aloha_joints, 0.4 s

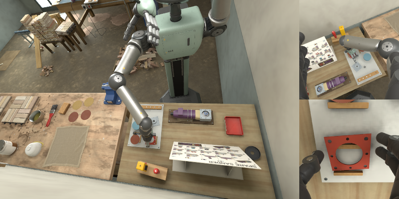R joints 95 29 -124 71 -68 10 -41, 612 -306 32, -3 -13 -99, -99 10 1, 82, tips 0 -50 145, 23 49 147, 0 50 147, -23 102 129. L joints 163 -1 -82 80 -78 25 -120, 388 -188 707, 69 -38 -61, -58 -80 -15, 126, tips 0 76 145, 23 -74 147, 0 -74 147, -23 -74 147. Torso joints 794. Base. Camera 901 -93 1087, -50 -15 -85, 5 98 -21
[2.848, -0.012, -1.425, 1.397, -1.354, 0.428, -2.088, 1.00, 0.000, 0.076, 0.145, 0.023, -0.074, 0.147, 0.000, -0.074, 0.147, -0.023, -0.074, 0.147, 1.662, 0.507, -2.159, 1.238, -1.183, 0.170, -0.721, 0.65, 0.000, -0.050, 0.145, 0.023, 0.049, 0.147, 0.000, 0.050, 0.147, -0.023, 0.102, 0.129, 0.794, 0.000, 0.000, 0.000]

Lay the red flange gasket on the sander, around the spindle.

[2.848, -0.013, -1.426, 1.396, -1.354, 0.428, -2.088, 1.00, 0.000, 0.076, 0.145, 0.023, -0.074, 0.147, 0.000, -0.074, 0.147, -0.023, -0.074, 0.147, 1.646, 0.512, -2.159, 1.228, -1.163, 0.172, -0.739, 0.67, 0.000, -0.052, 0.145, 0.023, 0.051, 0.147, 0.000, 0.051, 0.146, -0.023, 0.102, 0.129, 0.794, 0.000, 0.000, 0.000]
